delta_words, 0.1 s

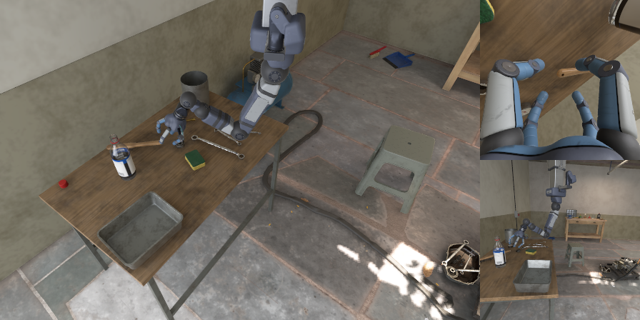R -345 1016 1090, -51 86 3, -78 -47 40, 71, tips 0 -44 147, 43 0 147, 0 44 146, -44 0 146. Base. Camera 1892, 0 73 68, 100 0 0

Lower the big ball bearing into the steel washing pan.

R right 25 down 16 away 29 tipaway 1 cw 1 tipright 8 open 1t500500500i501501500m500501500r500500500 B500500500
